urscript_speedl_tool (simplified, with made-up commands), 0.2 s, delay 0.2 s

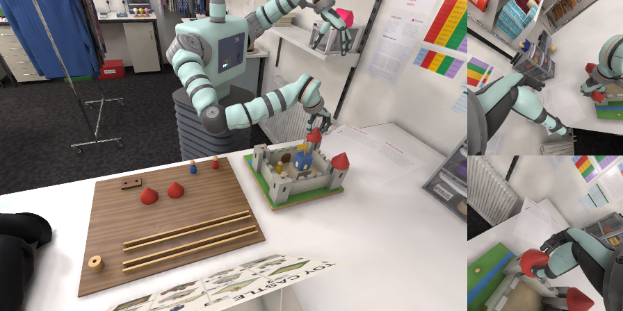R 317 463 698, 1 100 -1, 94 0 33, 35, tips 13 15 104, 18 62 105, 3 63 105. L 321 212 801, 0 100 0, -82 0 58, 81, tips 13 10 103, 18 -89 104, 3 -90 105. Base. Camera 1567, 2 65 76, 100 -4 0

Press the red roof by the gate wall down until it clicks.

right: speedl(in_tool([0.001, 0.000, -0.002, 0.00, 0.00, 0.00]), a=5)
right: rq_move(184)
right: set_thumb([0.003, 0.034, -0.005])
right: set_index([0.000, -0.017, -0.002])
right: set_middle([0.000, -0.010, -0.002])
left: speedl(in_tool([0.000, 0.000, 0.000, 0.00, 0.00, 0.00]), a=5)
left: rq_move(0)
left: set_thumb([0.000, 0.000, 0.000])
left: set_index([0.000, 0.000, 0.000])
left: set_middle([0.000, 0.000, 0.000])
set_base([0.000, 0.000, 0.00])
